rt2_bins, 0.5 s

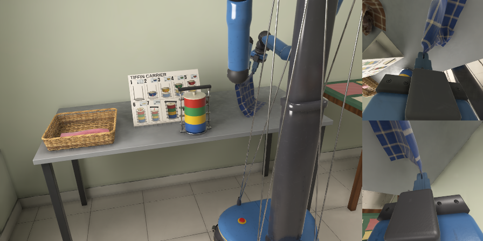R 609 -114 212, 26 12 -96, 68 68 27, 2. L 425 68 213, 13 11 -98, -69 -70 -17, 2. Base. Camera -1115 692 715, 90 -16 -42, -19 -98 -4

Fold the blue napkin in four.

0 160 161 85 135 122 128 250 162 162 85 130 129 128 241 128 128 128
